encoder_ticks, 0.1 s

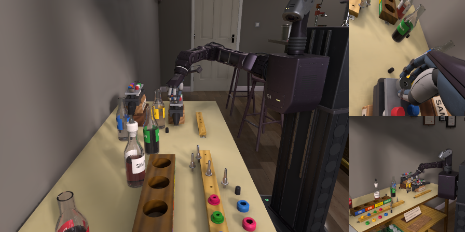R joints 114 67 -110 114 93 -51 9, 482 -203 928, 0 0 -100, 79 61 0, 18, tips 9 23 104, 20 53 105, 2 54 104, -9 36 47, -18 35 43. Torso joints 550. Base. Camera 772 811 1245, -25 -90 -35, -96 27 -1
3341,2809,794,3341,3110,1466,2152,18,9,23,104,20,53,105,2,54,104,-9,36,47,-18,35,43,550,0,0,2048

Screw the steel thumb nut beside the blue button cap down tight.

3336,2810,799,3335,3127,1467,2120,3,24,58,86,17,37,98,4,38,97,-9,36,47,-18,34,43,550,0,0,2048
